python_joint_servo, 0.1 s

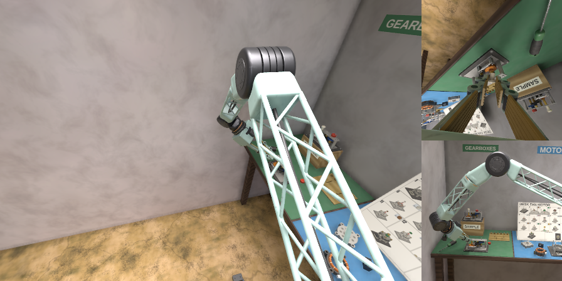R joints -39 61 79 -49 74 -12, 822 328 925, 22 -75 -62, 94 -1 35, 19. Torso joints 158. Camera 52 255 1598, 66 41 -63, 53 -85 0
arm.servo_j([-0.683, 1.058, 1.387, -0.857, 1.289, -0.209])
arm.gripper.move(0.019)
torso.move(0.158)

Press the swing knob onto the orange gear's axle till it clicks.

arm.servo_j([-0.703, 1.116, 1.354, -0.959, 1.427, -0.314])
arm.gripper.move(0.008)
